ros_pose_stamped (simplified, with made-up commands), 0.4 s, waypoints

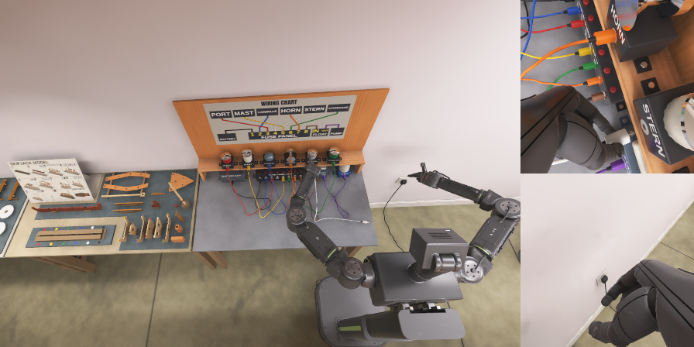R 613 -271 181, 43 47 -77, 34 -87 -34, 12, tips 12 22 105, 13 57 105, 6 37 62, -8 33 55, -18 33 50. L 692 260 158, 55 -58 -60, 2 -71 70, 4, tips 14 -27 104, 13 -50 106, 5 -37 55, -8 -35 50, -18 -35 44. Base. Camera -113 491 1538, 50 5 -87, -2 -100 -6
right_pose: {position: {x: 0.6128, y: -0.2709, z: 0.1809}, orientation: {x: -0.933, y: -0.122, z: -0.259, w: 0.219}}
right_gripper: {position: 0.0120}
right_thumb: {thumb_x: 0.0124, thumb_y: 0.0221, thumb_z: 0.1046}
right_index: {index_x: 0.0128, index_y: 0.0568, index_z: 0.1053}
right_middle: {middle_x: 0.0056, middle_y: 0.0365, middle_z: 0.0621}
right_ring: {ring_x: -0.0080, ring_y: 0.0335, ring_z: 0.0552}
right_little: {little_x: -0.0179, little_y: 0.0329, little_z: 0.0502}
left_pose: {position: {x: 0.6920, y: 0.2598, z: 0.1577}, orientation: {x: 0.887, y: 0.119, z: 0.262, w: 0.362}}
left_gripper: {position: 0.0037}
left_thumb: {thumb_x: 0.0137, thumb_y: -0.0272, thumb_z: 0.1044}
left_index: {index_x: 0.0131, index_y: -0.0500, index_z: 0.1056}
left_middle: {middle_x: 0.0054, middle_y: -0.0370, middle_z: 0.0549}
left_ring: {ring_x: -0.0081, ring_y: -0.0351, ring_z: 0.0495}
left_little: {little_x: -0.0178, little_y: -0.0348, little_z: 0.0445}
base: {forward: 0.0000, left: 0.0000, turn_left: 0.000}

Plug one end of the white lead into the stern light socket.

right_pose: {position: {x: 0.6130, y: -0.2708, z: 0.1815}, orientation: {x: -0.933, y: -0.122, z: -0.259, w: 0.218}}
right_gripper: {position: 0.0125}
right_thumb: {thumb_x: 0.0122, thumb_y: 0.0222, thumb_z: 0.1046}
right_index: {index_x: 0.0127, index_y: 0.0563, index_z: 0.1053}
right_middle: {middle_x: 0.0056, middle_y: 0.0366, middle_z: 0.0623}
right_ring: {ring_x: -0.0081, ring_y: 0.0334, ring_z: 0.0553}
right_little: {little_x: -0.0178, little_y: 0.0330, little_z: 0.0504}
left_pose: {position: {x: 0.7080, y: 0.2615, z: 0.1557}, orientation: {x: 0.890, y: 0.109, z: 0.251, w: 0.364}}
left_gripper: {position: 0.0000}
left_thumb: {thumb_x: 0.0143, thumb_y: -0.0314, thumb_z: 0.1033}
left_index: {index_x: 0.0135, index_y: -0.0451, index_z: 0.1042}
left_middle: {middle_x: 0.0053, middle_y: -0.0371, middle_z: 0.0551}
left_ring: {ring_x: -0.0082, ring_y: -0.0350, ring_z: 0.0498}
left_little: {little_x: -0.0176, little_y: -0.0348, little_z: 0.0445}
base: {forward: 0.0002, left: 0.0000, turn_left: -0.001}
